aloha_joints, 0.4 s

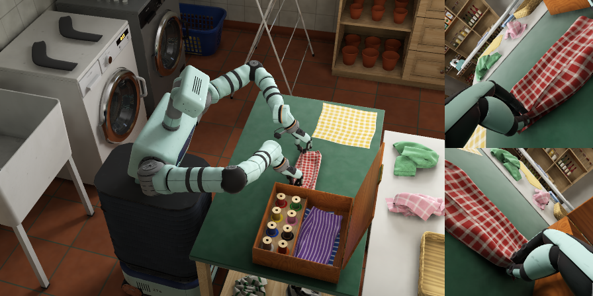R joints 122 31 -100 93 -138 79 -103, 589 50 22, 2 1 -100, 100 0 2, 0, tips 14 30 105, 19 40 105, 6 41 106. L joints 83 80 -65 118 78 -78 89, 583 247 25, 2 0 -100, -100 -1 -2, 0, tips 13 -34 103, 17 -45 105, 4 -43 104. Torso joints 112. Base. Camera 800 -1304 1550, -25 67 -69, 95 30 -5
[1.447, 1.398, -1.127, 2.059, 1.353, -1.360, 1.561, 0.00, 0.013, -0.034, 0.103, 0.017, -0.045, 0.105, 0.004, -0.043, 0.104, 2.135, 0.538, -1.739, 1.625, -2.405, 1.382, -1.801, 0.00, 0.014, 0.030, 0.105, 0.019, 0.040, 0.105, 0.006, 0.041, 0.106, 0.112, 0.000, 0.000, 0.000]

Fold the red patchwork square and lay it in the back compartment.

[1.495, 1.395, -1.111, 2.023, 1.426, -1.391, 1.525, 0.00, 0.015, -0.049, 0.097, 0.017, -0.034, 0.100, 0.004, -0.040, 0.102, 2.170, 0.554, -1.722, 1.606, -2.356, 1.389, -1.854, 0.00, 0.015, 0.054, 0.096, 0.015, 0.026, 0.097, 0.004, 0.033, 0.102, 0.112, 0.000, 0.000, 0.000]
